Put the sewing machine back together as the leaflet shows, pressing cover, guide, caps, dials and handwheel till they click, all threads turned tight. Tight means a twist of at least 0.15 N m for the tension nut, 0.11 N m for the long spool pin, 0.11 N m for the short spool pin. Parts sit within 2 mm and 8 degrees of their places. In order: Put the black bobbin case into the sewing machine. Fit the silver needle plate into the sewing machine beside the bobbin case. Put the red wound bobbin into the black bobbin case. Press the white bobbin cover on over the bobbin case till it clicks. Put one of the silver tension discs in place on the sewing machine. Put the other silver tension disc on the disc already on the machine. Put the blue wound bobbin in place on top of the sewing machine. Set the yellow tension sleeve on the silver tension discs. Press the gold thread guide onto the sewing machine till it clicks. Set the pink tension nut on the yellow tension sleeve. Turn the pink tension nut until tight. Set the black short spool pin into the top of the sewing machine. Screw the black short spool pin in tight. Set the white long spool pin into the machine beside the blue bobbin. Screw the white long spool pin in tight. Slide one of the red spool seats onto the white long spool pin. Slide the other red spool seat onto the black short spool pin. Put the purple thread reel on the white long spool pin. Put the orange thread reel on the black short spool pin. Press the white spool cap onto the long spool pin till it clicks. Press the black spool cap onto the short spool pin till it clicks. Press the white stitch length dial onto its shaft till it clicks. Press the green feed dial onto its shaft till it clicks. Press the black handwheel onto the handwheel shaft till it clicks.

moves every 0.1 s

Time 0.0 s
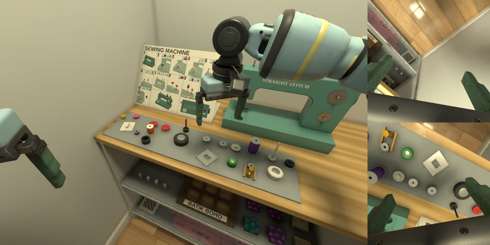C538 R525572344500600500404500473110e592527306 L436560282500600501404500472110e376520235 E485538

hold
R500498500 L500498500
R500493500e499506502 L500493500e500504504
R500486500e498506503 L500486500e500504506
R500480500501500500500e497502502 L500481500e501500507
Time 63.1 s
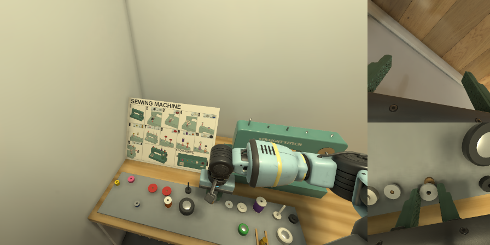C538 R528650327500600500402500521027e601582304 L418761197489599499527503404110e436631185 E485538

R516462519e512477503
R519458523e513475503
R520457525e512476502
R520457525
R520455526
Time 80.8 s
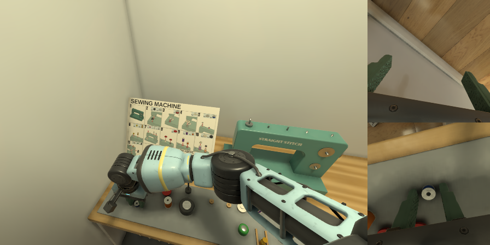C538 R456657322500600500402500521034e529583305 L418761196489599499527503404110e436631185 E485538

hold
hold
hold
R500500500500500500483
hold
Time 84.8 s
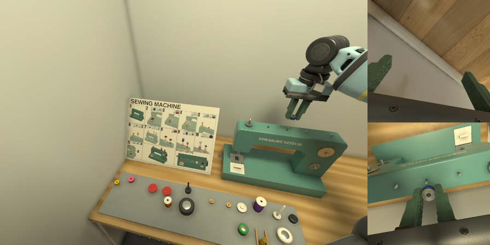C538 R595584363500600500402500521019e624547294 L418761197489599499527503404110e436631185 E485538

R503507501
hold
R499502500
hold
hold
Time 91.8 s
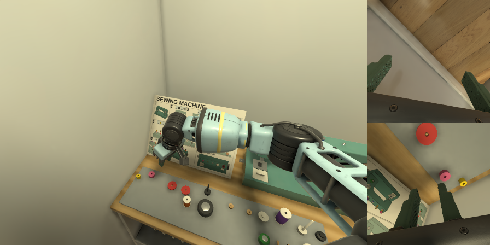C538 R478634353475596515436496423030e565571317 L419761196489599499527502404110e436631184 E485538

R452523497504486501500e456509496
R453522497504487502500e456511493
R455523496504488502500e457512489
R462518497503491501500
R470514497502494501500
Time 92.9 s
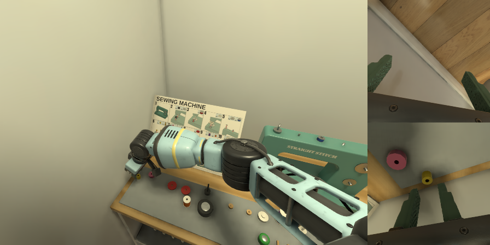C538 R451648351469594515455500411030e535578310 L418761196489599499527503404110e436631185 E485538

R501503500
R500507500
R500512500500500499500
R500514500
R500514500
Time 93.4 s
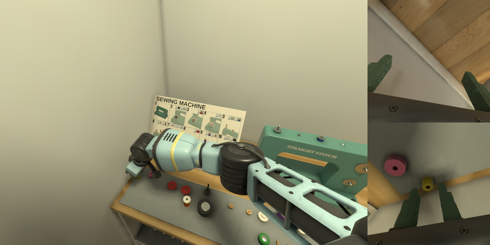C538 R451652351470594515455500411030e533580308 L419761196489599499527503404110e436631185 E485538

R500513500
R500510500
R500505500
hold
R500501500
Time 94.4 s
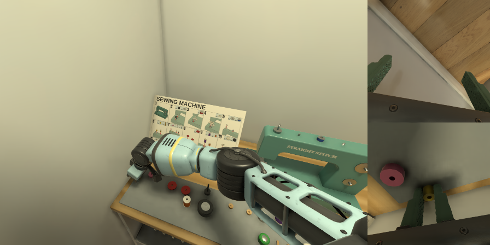C538 R451657351470594515455500411017e532582307 L418761196489599499527503404110e436631185 E485538

hold
hold
R500500500500500500496
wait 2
R500497500
R501493501
R504485502500502500500
R509479503500504500500
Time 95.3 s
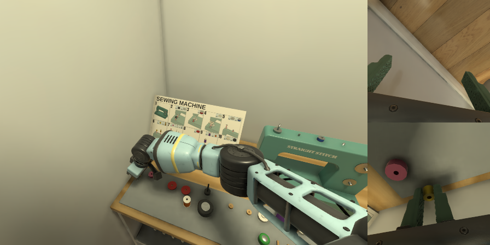C538 R452652352470594516453500412017e534581308 L419761196489599499527503404110e436631185 E485538

R517471506500507500500e525484516
R524466510500511500500
R530462512500513500500
R532460512499514500500
R533460513499514500500
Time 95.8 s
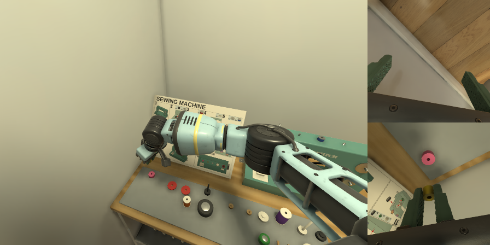C538 R466632357474594522435500424017e550572316 L418761196489599499527503404110e436631184 E485538

R533460513500514500500
R532460512500514500500e527477507
R532460512500514500500e525476505
R532460513500514500500e524478504
R533461513500514500500e521480503
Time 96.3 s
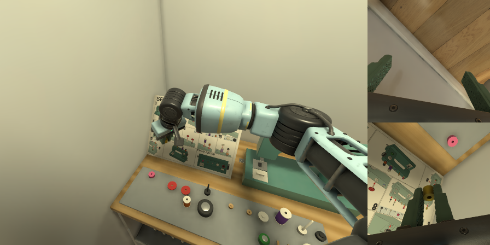C538 R483611364480594529418500443017e565560319 L419761196489599499527502404110e436631184 E485538

R533460512499514500500e521480501
R531459512500513500500
R525470510500511499500
R518479507500508499500
R509488503500504500500
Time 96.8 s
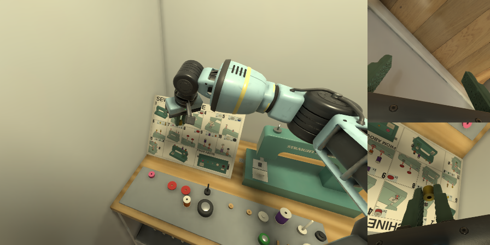C538 R497594369487594532408500461017e573552320 L418761196489599499527503404110e436631184 E485538

R503496501
hold
hold
B500500499
B500499491
B499498475
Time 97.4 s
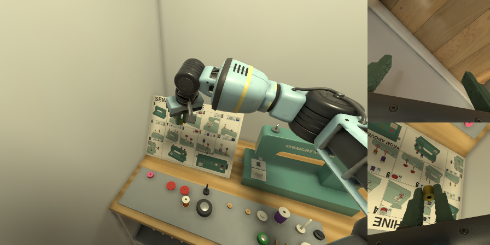C538 R497594369487594532408500461017e573551320 L419761196489599499527502404110e437631184 E485538

B498496458
B498495444
B498495436
B497495433
B497494435
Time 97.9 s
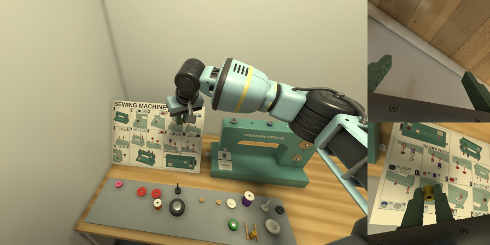C538 R497594369487594532408500461017e571551321 L419761196489599499527503404110e437631183 E485538

B498495442
B498496454
B499498470
B500499487
hold
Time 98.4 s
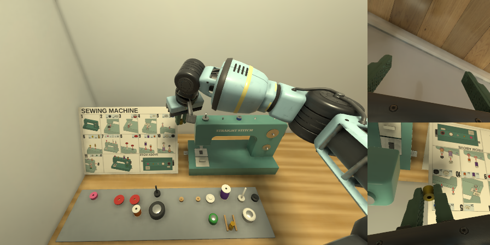C538 R497594369486594532408500461017e574551320 L419761196489599499528502404110e436631184 E485538

hold
hold
hold
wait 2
R504497502500502500500
R510493503500504500500
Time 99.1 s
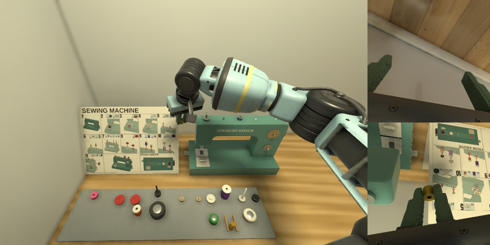C538 R498593370487594532407500462017e574551320 L419761196489599499527503404110e436631184 E485538

R521485507500509500500
R531479510500513500500
R537473513500516500500
R539473513500516500500
R535477512500515500500
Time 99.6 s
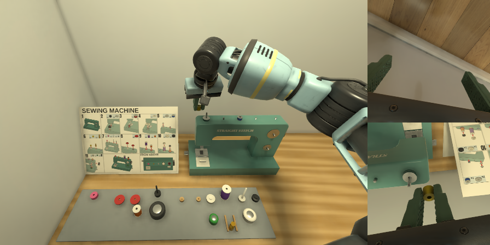C538 R515581376495594534401500487017e582546318 L418761196489599499527503404110e436631184 E485538

R528485510500512500500e511490497
R519494507500508500500
R511502504500505500500
R505507501
R501507500
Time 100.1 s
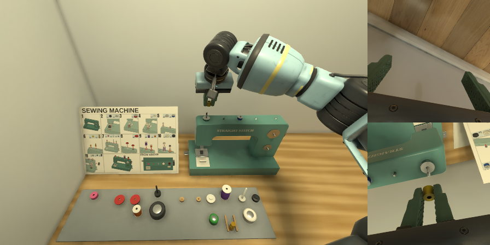C538 R523580378499594534400500498017e586544317 L418761196489599499527503404110e436631184 E485538

hold
hold
hold
R499502501
R499505501
R499508500
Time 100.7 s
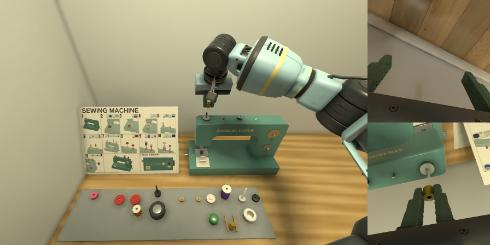C538 R523582379499594534400500498017e586545317 L419761196489599499527503404110e436631184 E485538

R498510500
R499511500
R499512500
R500510500
R500509500
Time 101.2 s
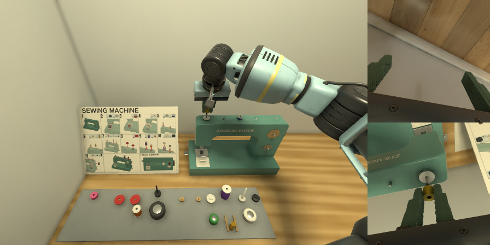C538 R522587378499594534400500498017e586548317 L419761196489599499527503404110e436631184 E485538

R500510500
R500513500
R500513500
R500511500
R500507501
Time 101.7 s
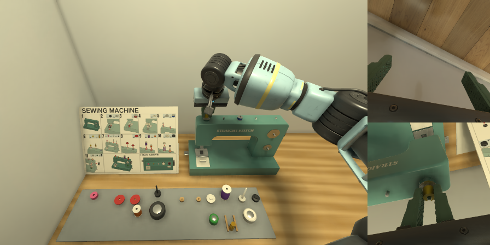C538 R522593378499594534400500498017e586551317 L418761196489599499527503404110e436631184 E485538

hold
R500501500
hold
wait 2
R500500500499500500510
hold
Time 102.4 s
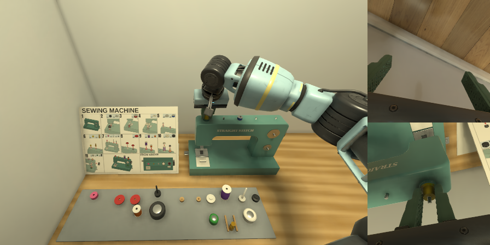C538 R522594379499594534400500498026e586552317 L418761196489599499527503404110e436631184 E485538

R500500500
hold
R500497500
R500492500
R500487498
R502486494e503490499
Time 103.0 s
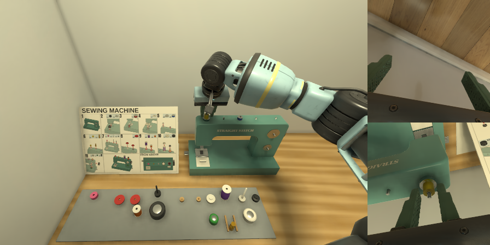C538 R522591378499594534400500498027e586550317 L419761196489599499527503404110e436631184 E485538

R504492488499500500503
R507503481497500500500
R509516473496500500500
R510521468496500500500
R510525464495500500500
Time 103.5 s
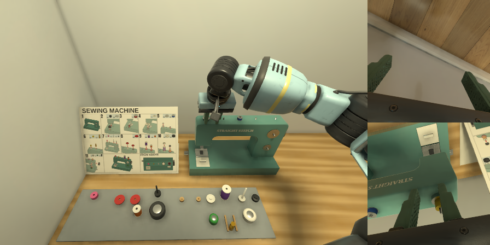C538 R526595367499596529400500498030e594552315 L418761196489599499527503404110e436631185 E485538

R509528461494500500500
R510531459494500499500e518511491
R510532458494500499500e519510490
R510532457493500500500e519512489
R510532457493500500500e518513488
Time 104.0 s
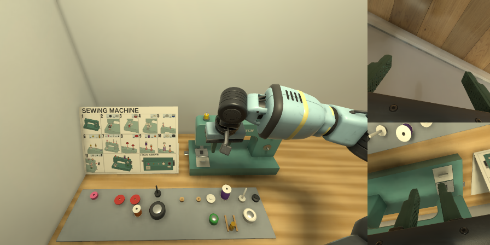C538 R531611345500598519400500498030e604558309 L419761196489599499527503404110e436631184 E485538

R511532457493500500500e516513488
R510532457494500500500e515513488
R510533457494500500500e514513488
R510532458493500500500
R510531459493500500500
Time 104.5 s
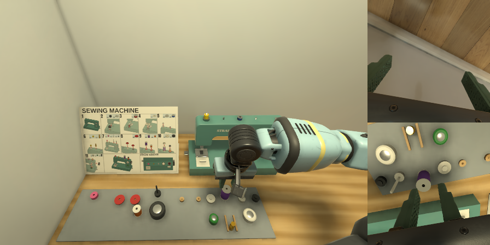C538 R537628322500600508400500498030e612565303 L418761196489599499527503404110e436631184 E485538

R510530459494500500500
R508527464496500500500
R507522471497500500500
R505516479
R503510487
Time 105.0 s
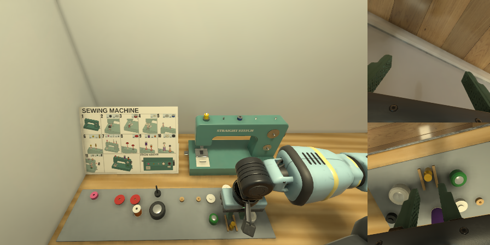C538 R541641305500600501400500498030e617571298 L418761196489599499527503404110e436631184 E485538

R501505493499500500500
hold
R500500500
hold
hold
R500502500
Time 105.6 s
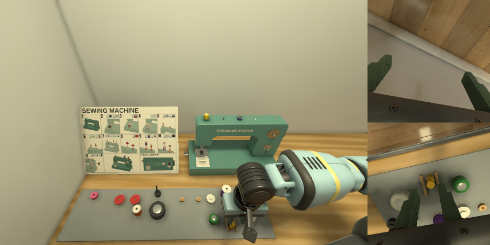C538 R542642303500600500400500498030e617572297 L418761196489599499527503404110e436631184 E485538

R499505500
R498510500
R498514500e496504502
R499518500e496505502
R499520500
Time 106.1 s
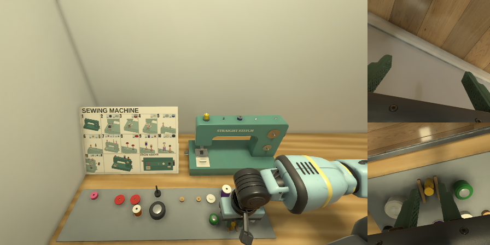C538 R541649303500600500400500498030e616574297 L419761196489599499527503404110e436631184 E485538

R500519500
R500514500
R500509500
R500505501
hold
